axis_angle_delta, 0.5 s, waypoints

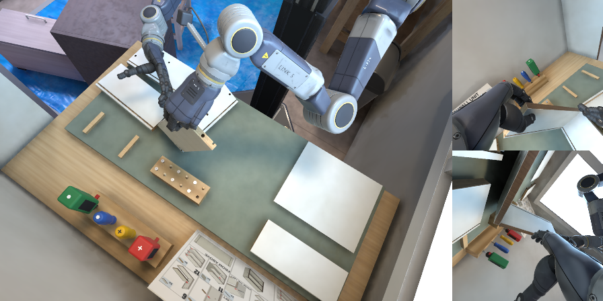R 516 -215 200, 100 -1 -5, 0 100 -1, 96, tips 15 -28 114, 21 121 115, 3 121 115, -13 123 112, -29 118 91. L 550 -29 307, -1 -12 -99, -99 16 -1, 10, tips 16 -35 124, 24 -61 125, 5 -60 125, -10 -43 56, -22 -42 51. Base. Camera 749 179 840, -33 -14 -93, -56 83 7

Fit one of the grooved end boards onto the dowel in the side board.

right position: 0.0 0.0 0.0; rotation: -0.52 0.34 -0.78 0.1; thumb: 0.0 0.0 -0.1; index: 0.0 0.0 0.0; middle: 0.0 0.0 0.0; ring: 0.0 0.0 0.0; little: 0.0 0.0 0.0
left position: 2.3 14.6 -6.3; rotation: -0.99 0.17 0.00 33.4; gripper: 0.0; thumb: 0.2 -2.6 -1.2; index: -0.3 1.3 -0.5; middle: 0.0 1.3 -0.6; ring: 0.0 0.0 0.0; little: 0.1 0.1 0.0
base: 0.0 0.0 0.0
